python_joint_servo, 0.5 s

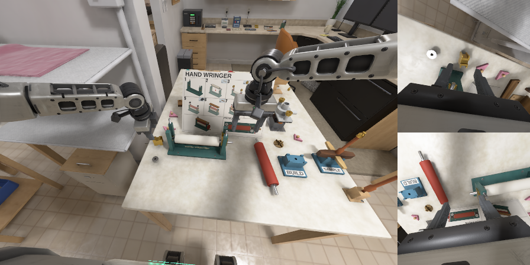R joints 107 31 -116 97 -78 72 -120, 459 -133 199, 1 0 -100, -1 100 0, 68. L joints 86 47 -106 97 74 -66 -28, 498 233 110, 21 2 -98, 97 13 21, 50. Torso joints 470. Base. Head 4 48. Camera 119 5 541, 67 5 -74, 7 -100 0
right.servo_j([1.864, 0.550, -2.016, 1.693, -1.354, 1.261, -2.096])
right.gripper.move(0.068)
left.servo_j([1.507, 0.821, -1.845, 1.686, 1.295, -1.150, -0.487])
left.gripper.move(0.050)
torso.move(0.470)
base.move(0.000, 0.000, 0.000)
head.move(0.071, 0.837)

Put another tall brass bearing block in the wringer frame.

right.servo_j([1.933, 0.985, -2.098, 2.015, -1.484, 1.295, -2.255])
